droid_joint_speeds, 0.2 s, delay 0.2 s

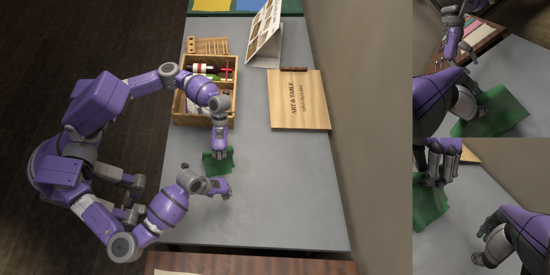R joints 115 43 -68 99 67 -76 33, 605 -129 85, -3 -1 -100, 93 36 -4, 30, tips 15 24 124, 21 69 126, 4 69 125, -13 69 122. L joints 129 31 -86 74 118 -70 -46, 592 47 101, 1 -1 -100, -7 100 -1, 0, tips 16 -43 123, 21 -59 125, 4 -59 124, -13 -56 121. Torso joints 291. Base. Camera 656 -617 1202, -9 56 -83, 99 9 -4

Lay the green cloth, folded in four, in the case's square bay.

[-0.04, 0.00, -0.02, -0.01, -0.02, 0.03, 0.00, 0.68, 0.000, 0.000, 0.000, 0.000, 0.000, 0.000, 0.000, 0.000, 0.000, 0.000, 0.000, 0.000, 0.15, -0.03, 0.03, -0.09, 0.08, -0.15, 0.04, 1.00, 0.000, 0.000, 0.000, 0.000, 0.000, 0.000, 0.000, 0.000, 0.000, 0.000, 0.000, 0.000, 0.015, 0.000, 0.000, 0.00]
